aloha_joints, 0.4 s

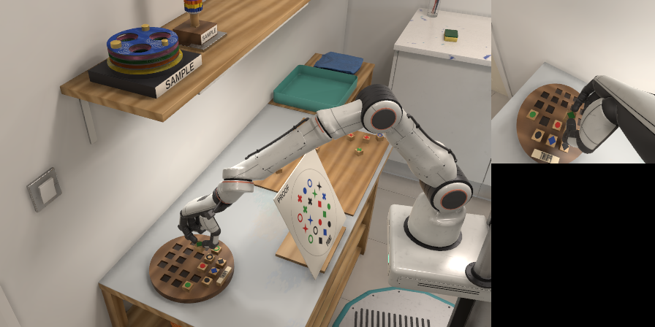R joints -16 35 91 -38 31 55, 754 180 871, -3 16 -99, 94 -34 -8, 9, tips 25 43 154, 25 84 157, 9 62 97, -14 59 87, -30 57 78. Torso joints 485. Base. Camera 368 1173 1971, 18 -78 -60, -98 -22 -2
[-0.283, 0.607, 1.582, -0.665, 0.547, 0.960, 0.07, 0.025, 0.043, 0.154, 0.025, 0.084, 0.157, 0.009, 0.062, 0.097, -0.014, 0.059, 0.087, -0.030, 0.057, 0.078, 0.485, 0.000, 0.000, 0.000]

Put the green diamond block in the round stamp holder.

[-0.342, 0.719, 1.522, -0.691, 0.471, 1.037, 0.04, 0.024, 0.045, 0.153, 0.025, 0.082, 0.156, 0.009, 0.062, 0.098, -0.014, 0.059, 0.086, -0.030, 0.057, 0.078, 0.485, 0.000, 0.000, 0.000]
